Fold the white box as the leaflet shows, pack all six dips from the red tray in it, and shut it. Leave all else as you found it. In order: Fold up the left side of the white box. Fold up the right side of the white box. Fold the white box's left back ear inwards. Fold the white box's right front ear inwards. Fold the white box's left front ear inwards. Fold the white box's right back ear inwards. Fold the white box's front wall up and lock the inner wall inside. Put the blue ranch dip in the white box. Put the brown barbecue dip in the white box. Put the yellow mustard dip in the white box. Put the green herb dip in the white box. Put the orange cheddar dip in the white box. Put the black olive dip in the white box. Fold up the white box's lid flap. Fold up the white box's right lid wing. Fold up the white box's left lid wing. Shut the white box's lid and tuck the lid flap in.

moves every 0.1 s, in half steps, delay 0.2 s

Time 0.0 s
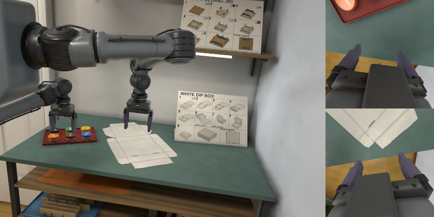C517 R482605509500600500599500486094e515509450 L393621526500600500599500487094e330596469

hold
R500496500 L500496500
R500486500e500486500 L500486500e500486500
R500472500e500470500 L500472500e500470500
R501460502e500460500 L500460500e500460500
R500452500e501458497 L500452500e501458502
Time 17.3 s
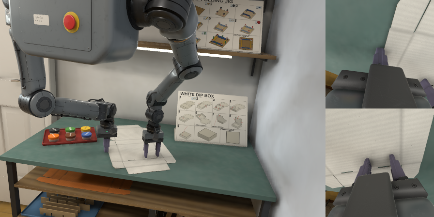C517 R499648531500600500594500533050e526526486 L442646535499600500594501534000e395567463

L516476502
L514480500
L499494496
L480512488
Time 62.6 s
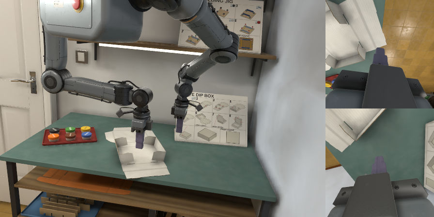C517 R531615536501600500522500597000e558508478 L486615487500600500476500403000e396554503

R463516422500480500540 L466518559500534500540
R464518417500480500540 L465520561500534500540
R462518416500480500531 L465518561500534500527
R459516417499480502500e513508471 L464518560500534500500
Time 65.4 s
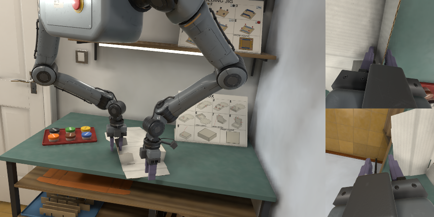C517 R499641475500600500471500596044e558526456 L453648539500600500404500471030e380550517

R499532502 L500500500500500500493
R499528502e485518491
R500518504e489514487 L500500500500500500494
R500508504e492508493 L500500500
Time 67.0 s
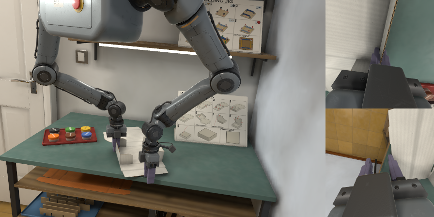C517 R499646478501600499470501596043e555529455 L453648539500600500405500470006e380550517

R491476518
R489478522
R491482523
R490484524
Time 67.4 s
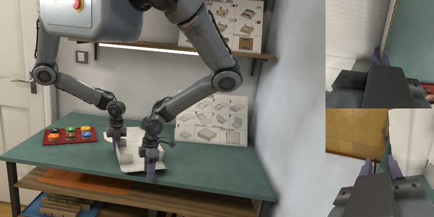C517 R498641480501600499470501596043e556527456 L453648539500600500405500470006e380550517

R492488521
R510494503
R528502484
R531514472
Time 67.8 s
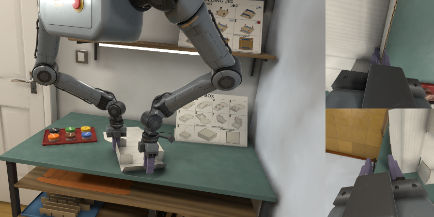C517 R497638483501600500470500595043e557526457 L453648539500600500405500470006e380550517

R517526468
R505540477
R502546492
R499530497
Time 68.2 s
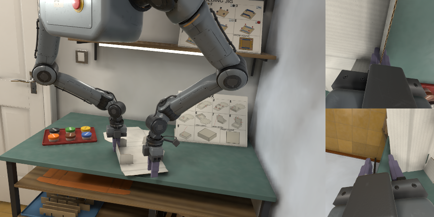C517 R502642478500600500470500596044e559527452 L454648539500600500404500470006e380550517

hold
hold
R502502504 L499504497499500502492
R504506509
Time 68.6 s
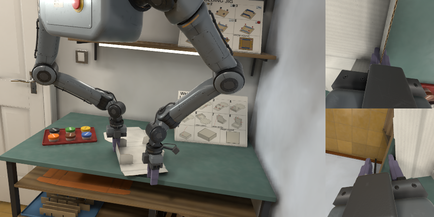C517 R502647477500600500470500596044e557528452 L454648539500600500404500471006e380550517

R501502510e496498514
R498492508
R497482512
R496474514
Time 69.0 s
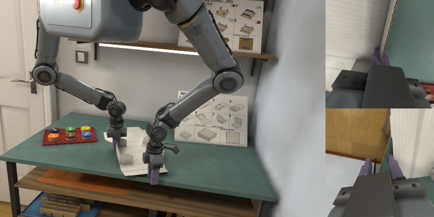C517 R503647479500600500471500596044e557528454 L454648539500600500404500470006e380550517

R493472524
R490472532
R489466542508500491500
R490458552518500483500
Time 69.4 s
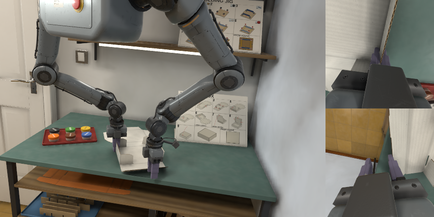C517 R502640484502600501470500595043e557526456 L454648539499600501405500470006e380550517

R491456553521500477500 L499504497498502499500
R496456553523498474500
R496456553525496473500
R496460553525496473500
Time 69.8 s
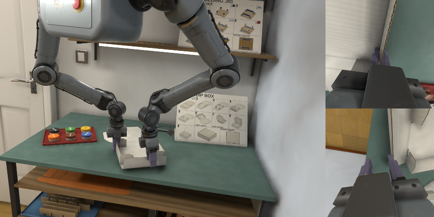C517 R500631496519597517468490594044e554526462 L454648539500600501405500470006e380550517

R494474557525496473500
R495490558523494474500
R495500551520494475500
R495508544519494476500
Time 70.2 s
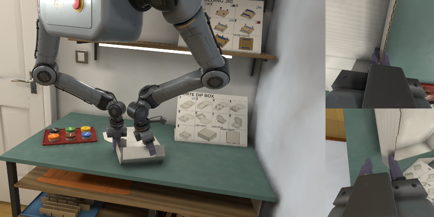C517 R499626508536587535461480590044e546529468 L454648539500600501405500470006e380550517

R492516533513496478500
R493520524508500479500
R489522510504500486500
R484518504502500492500
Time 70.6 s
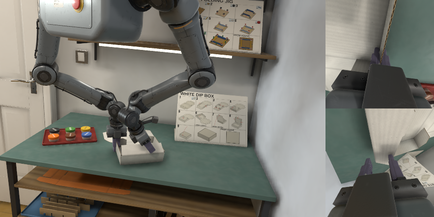C517 R497629514547577543456478587044e535532474 L454648539500600501405500470006e380550517

R486514508
R488512516
R496512514491506499500
R500514507481514496500
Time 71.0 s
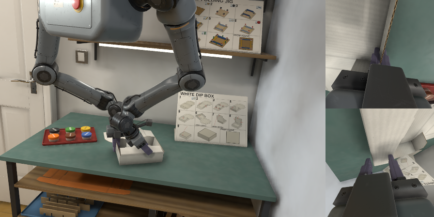C517 R495632517550574544456479587044e528534476 L454648539500600501404500471005e380550518

R504516500478516494500
R508520498479516492500
R510528499481516493500
R514538497483514497500
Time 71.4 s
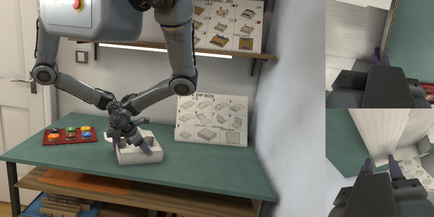C517 R493633518558577527466493594043e521539471 L454648539500600501404500471006e380549518

R516548493486508501500
R499500502500500500500 L500500500500500500500
hold
hold
